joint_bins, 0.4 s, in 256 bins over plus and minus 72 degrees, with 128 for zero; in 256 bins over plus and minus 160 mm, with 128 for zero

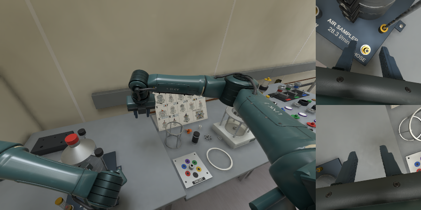R joints 92 29 -89 94 -108 86 75, 546 -106 222, 34 -5 -94, -16 -99 -1, 42. L joints 91 16 -121 126 -126 87 144, 348 82 79, 42 20 -88, 43 -90 0, 43. Torso joints 484. Base. Camera 113 -30 571, 78 -28 -56, -34 -94 0

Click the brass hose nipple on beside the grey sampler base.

128 128 128 128 128 128 128 98 137 128 147 138 156 132 128 162 127 128 128 128
